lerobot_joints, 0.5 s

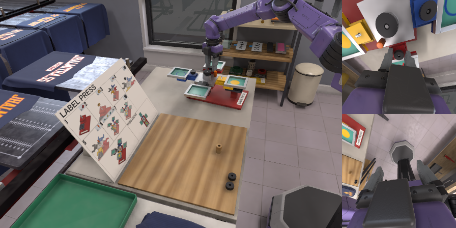R joints 128 20 89 101 89 115 -136, 358 11 389, 0 0 -100, 0 -100 0, 94. L joints 108 -8 -41 58 68 -76 99, 627 370 118, 0 0 -100, 95 33 0, 34. Torso joints 767. Base. Camera -416 963 693, 76 -27 -59, -35 -93 -4
{"right_j1.pos": 128.1, "right_j2.pos": 19.6, "right_j3.pos": 88.7, "right_j4.pos": 101.3, "right_j5.pos": 89.3, "right_j6.pos": 115.3, "right_j7.pos": -135.6, "right_grip.pos": 100, "left_j1.pos": 108.2, "left_j2.pos": -8.2, "left_j3.pos": -40.6, "left_j4.pos": 58.5, "left_j5.pos": 67.7, "left_j6.pos": -76.4, "left_j7.pos": 98.8, "left_grip.pos": 37, "t1.pos": 766.6, "forward.pos": 0.0, "left.pos": 0.0, "turn_left.pos": 0.0}

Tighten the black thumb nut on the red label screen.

{"right_j1.pos": 128.1, "right_j2.pos": 19.7, "right_j3.pos": 88.7, "right_j4.pos": 101.4, "right_j5.pos": 89.3, "right_j6.pos": 115.3, "right_j7.pos": -135.6, "right_grip.pos": 100, "left_j1.pos": 107.3, "left_j2.pos": -9.1, "left_j3.pos": -42.8, "left_j4.pos": 58.5, "left_j5.pos": 70.7, "left_j6.pos": -77.5, "left_j7.pos": 123.1, "left_grip.pos": 0, "t1.pos": 766.7, "forward.pos": -0.2, "left.pos": 0.0, "turn_left.pos": 0.0}
